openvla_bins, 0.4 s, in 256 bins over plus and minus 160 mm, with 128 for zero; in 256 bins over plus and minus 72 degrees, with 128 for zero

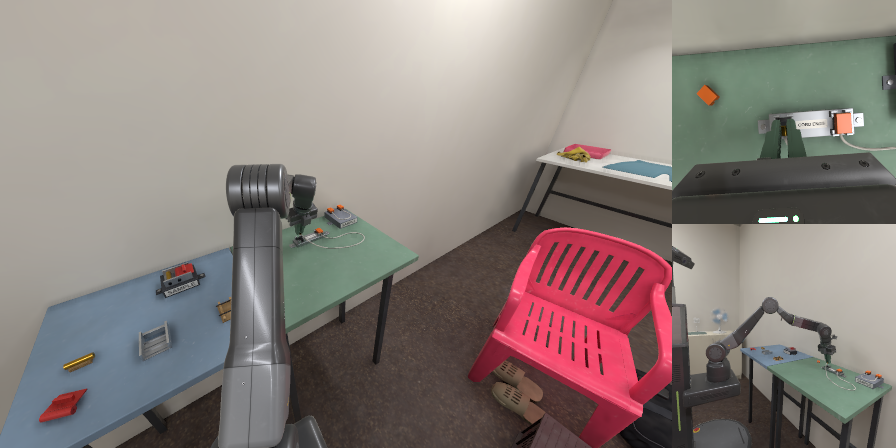R -145 26 982, -19 66 73, 82 -30 49, 8. Base. Camera 591, 0 -86 -52

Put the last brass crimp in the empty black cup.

127 129 128 128 129 129 12 128 128 128
